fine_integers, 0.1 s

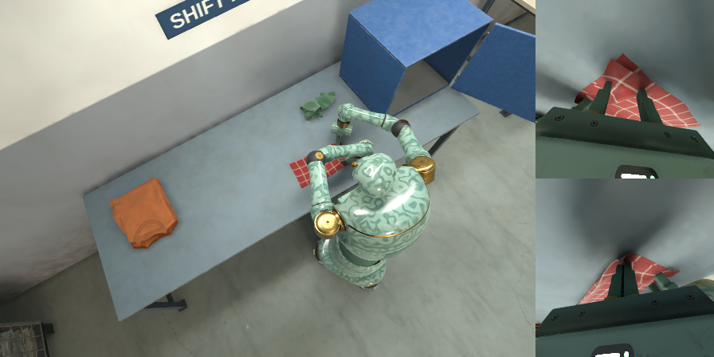R 520 -135 20, -32 36 -88, -74 -67 -1, 2. L 420 -112 20, 36 21 -91, -50 87 0, 44. Base. Camera -107 479 1547, 39 -9 -92, -47 -87 -11
51979,-13471,2030,-26119,11600,6613,175,42027,-11223,1983,-7026,26259,1544,4440,0,0,0

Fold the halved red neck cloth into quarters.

51979,-13465,2025,-26118,11604,6615,0,42036,-11192,1235,-7034,26264,1532,4440,1,9,0
